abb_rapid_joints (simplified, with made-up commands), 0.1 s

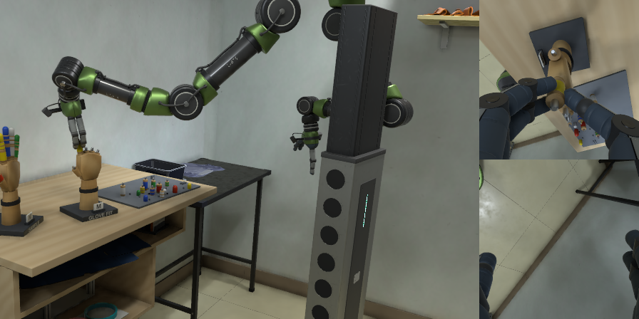R joints -1 -45 139 0 -107 36, 207 -269 134, 33 -37 -87, 76 -43 48, 126, tips 0 -75 146, 12 74 147, -12 74 147. L joints 45 37 70 41 -96 125, 556 574 239, -6 -17 -98, 92 -39 1, 7, tips 0 12 144, 12 -11 146, -12 -13 146. Torso joints 827. Base. Camera -730 1457 552, 58 -79 -22, -79 -60 7
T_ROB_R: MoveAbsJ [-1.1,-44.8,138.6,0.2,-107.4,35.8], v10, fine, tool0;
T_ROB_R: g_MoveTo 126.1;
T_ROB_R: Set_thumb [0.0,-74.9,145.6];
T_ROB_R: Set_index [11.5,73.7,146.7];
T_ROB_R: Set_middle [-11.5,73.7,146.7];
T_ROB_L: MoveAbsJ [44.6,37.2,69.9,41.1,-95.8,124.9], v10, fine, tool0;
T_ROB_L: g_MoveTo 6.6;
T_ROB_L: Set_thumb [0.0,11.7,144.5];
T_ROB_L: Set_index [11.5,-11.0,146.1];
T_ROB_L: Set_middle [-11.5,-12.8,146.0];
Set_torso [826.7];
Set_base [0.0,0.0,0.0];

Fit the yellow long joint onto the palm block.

T_ROB_R: MoveAbsJ [-1.4,-44.7,138.7,0.3,-107.6,36.0], v20, fine, tool0;
T_ROB_R: Set_index [11.5,73.6,146.8];
T_ROB_R: Set_middle [-11.5,73.6,146.8];
T_ROB_L: MoveAbsJ [44.6,37.1,69.6,41.0,-95.7,124.7], v40, fine, tool0;
T_ROB_L: g_MoveTo 6.0;
T_ROB_L: Set_thumb [0.0,12.7,144.5];
T_ROB_L: Set_index [11.5,-12.0,146.1];
T_ROB_L: Set_middle [-11.5,-13.8,146.0];
Set_base [-0.1,-0.1,0.0];
